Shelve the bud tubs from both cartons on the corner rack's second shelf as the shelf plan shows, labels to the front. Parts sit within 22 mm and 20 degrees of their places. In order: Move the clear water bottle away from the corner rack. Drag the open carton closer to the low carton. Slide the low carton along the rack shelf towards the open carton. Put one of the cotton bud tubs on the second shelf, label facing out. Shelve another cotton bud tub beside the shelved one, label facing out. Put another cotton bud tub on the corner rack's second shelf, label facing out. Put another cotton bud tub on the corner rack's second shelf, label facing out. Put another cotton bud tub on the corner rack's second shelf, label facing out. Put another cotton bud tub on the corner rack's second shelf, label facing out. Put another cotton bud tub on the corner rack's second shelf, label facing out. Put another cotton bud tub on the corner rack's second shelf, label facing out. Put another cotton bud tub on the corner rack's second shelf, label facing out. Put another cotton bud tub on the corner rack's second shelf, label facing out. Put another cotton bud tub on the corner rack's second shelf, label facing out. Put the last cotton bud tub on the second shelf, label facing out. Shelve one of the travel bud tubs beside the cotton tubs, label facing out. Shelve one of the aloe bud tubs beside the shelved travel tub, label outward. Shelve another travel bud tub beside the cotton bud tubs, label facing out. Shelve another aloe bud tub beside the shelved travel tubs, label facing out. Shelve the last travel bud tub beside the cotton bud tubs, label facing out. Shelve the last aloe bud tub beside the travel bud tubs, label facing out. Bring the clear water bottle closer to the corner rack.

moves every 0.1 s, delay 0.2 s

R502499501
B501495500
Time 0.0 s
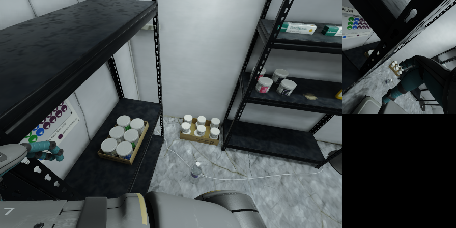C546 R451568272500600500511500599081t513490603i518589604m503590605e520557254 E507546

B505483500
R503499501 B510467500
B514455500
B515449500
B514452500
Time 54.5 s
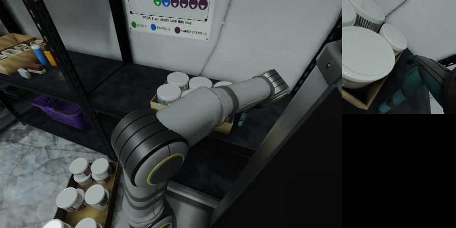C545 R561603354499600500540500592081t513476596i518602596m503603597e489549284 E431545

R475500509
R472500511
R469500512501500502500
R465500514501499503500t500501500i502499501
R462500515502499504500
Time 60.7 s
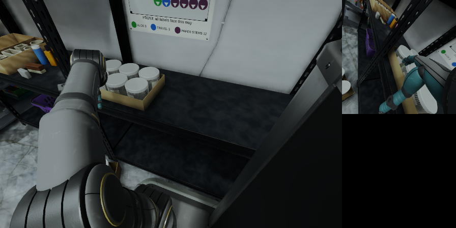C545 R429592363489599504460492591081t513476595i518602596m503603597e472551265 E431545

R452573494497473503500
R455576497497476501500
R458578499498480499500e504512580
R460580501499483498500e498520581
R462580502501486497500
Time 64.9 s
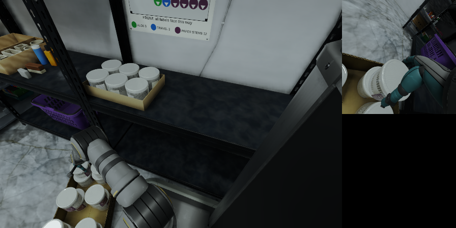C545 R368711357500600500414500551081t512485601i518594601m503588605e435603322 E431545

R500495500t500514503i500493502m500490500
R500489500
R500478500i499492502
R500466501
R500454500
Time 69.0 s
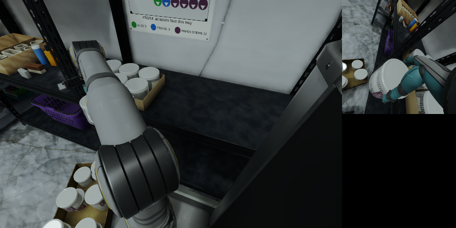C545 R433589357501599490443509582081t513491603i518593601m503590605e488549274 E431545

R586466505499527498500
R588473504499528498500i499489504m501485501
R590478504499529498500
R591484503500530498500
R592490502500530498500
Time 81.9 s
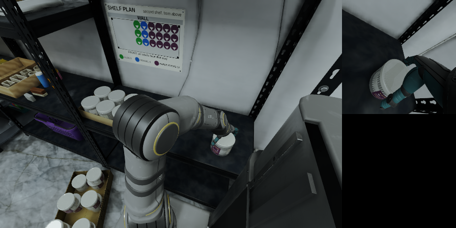C545 R557642354500600500587500549081t513482599i517597600m503597601e491550293 E431545

Rt500503502m500495502
Rt500503502m500495501
Rt500503502i500502499m500496501
Rt500505502m500501500
Ri500499500m500498500
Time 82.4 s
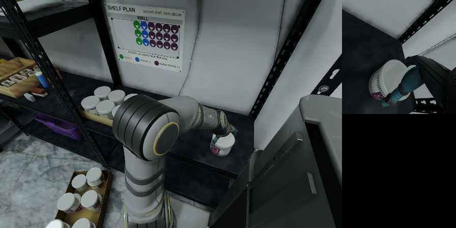C545 R557642354500600500587500549081t513485601i518596600m504590605e491550293 E431545

Rt500510502i500495502m500494501
Rt500515503i500491503m500491501
Ri500492503m500491501
Rm500490501
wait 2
R500497500
R500492500
R499485500
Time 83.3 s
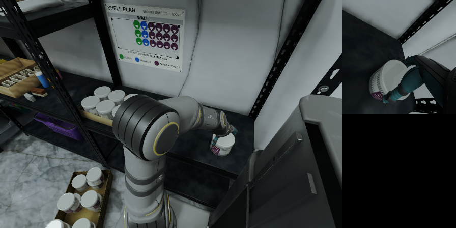C545 R557642354500600500587500549081t513490603i517592601m503589605e491550293 E431545

R499478501
R499473500
R500469500
R499472500
R499481500
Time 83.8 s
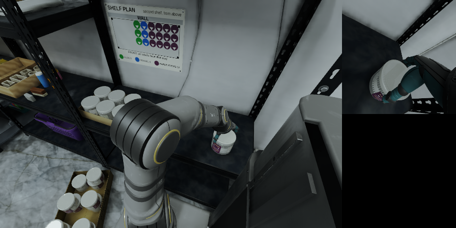C545 R557638354500600500587500549081t513490603i518592601m503589605e491549288 E431545

hold
hold
hold
hold
R509495512500500499500
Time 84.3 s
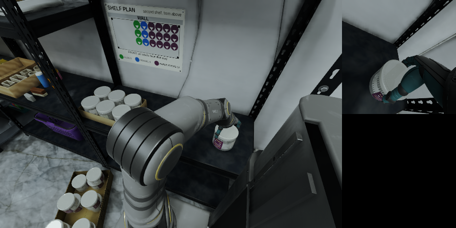C545 R557630354500600500587500549081t513490603i518592601m503589605e491548283 E431545

R520492524
R531489535499498498500
R535489540499495498500
R535493544498490498500
R533498547498485499500t498511502i500496501m501490501
R529504550499480500500
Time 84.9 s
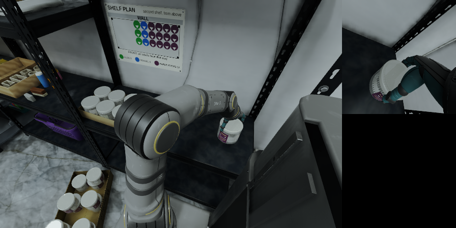C545 R565627362501600499587499550081t513490603i518592601m503589605e491551296 E431545

R526509552500476501500
R526512551501473501500
R528514547501471502500
R535517540502474502500
R541520532503478501500
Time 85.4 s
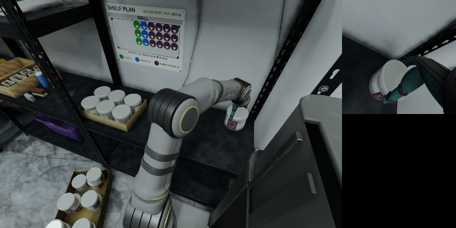C545 R576628382501600497571501571081t512490603i518591601m504589605e503560312 E431545

R541523524
R537525519502493500500
R526523513t500511502
R517520509
R508512505
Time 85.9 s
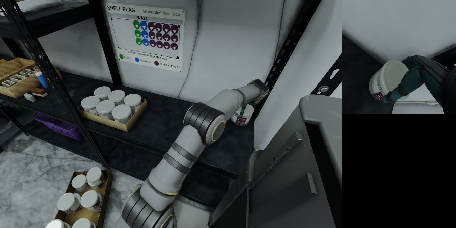C544 R593635396500600499549501587081t512491603i518592601m504589605e525577321 E431545

R504506502
hold
hold
hold
R499499500t500508502i499497501m500492501
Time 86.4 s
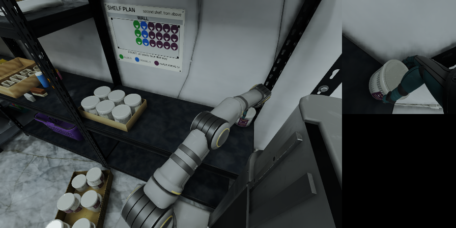C544 R598640399500600500549500587081t512491603i518592601m504589605e530585323 E431545

Rt500503501i500499501m500497501
R499498500t500499500i500501500m500501500
Rt500499499i500501499m500501500
Rt500499499i500502498m500502499
Rt500498499i500503498m500502499
Rt500495498i500506497m500506496
R499499501501500499500t499494497i500506497m500508494
R496498503505500497500t499494498m500507496
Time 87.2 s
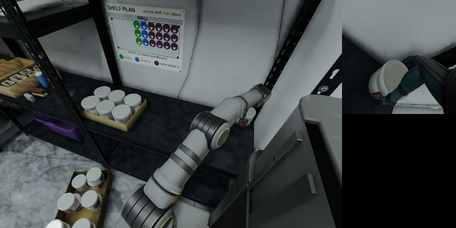C544 R598640399500600500549500587081t512488601i518594599m504592604e529585323 E431545

R492496506509500495500t500496498i500501500
R488494508512500493500t501497499i500499502
R487493509513500493500t501501501i500500501m500497502
R489494505t501502501i500496503
R492496501505500497500t500504502i500498501m500498501
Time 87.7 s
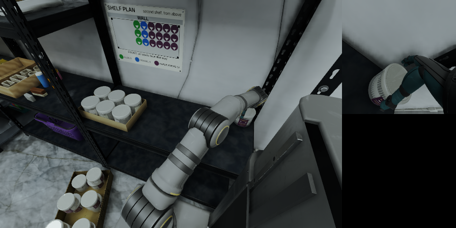C544 R596639401505599509549490587081t512480598i518600598m504600600e528580321 E431545

R495497497t500501500i500497502m500498501
R496497495t500502501i500494503m500495503
R496497495t500502501
R497497495t500503501i500494503m500495502
R501497499t500503502m500496502
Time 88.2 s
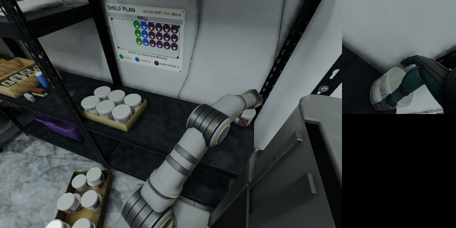C544 R594638401509598515548483586081t513483600i518594601m504594603e526574318 E431545

R506498503
R510498507t500504502m499500500
R510499509t500507502i500496502m500498501
R507499507t500503501i500500501m499500500
R503498504m501500500
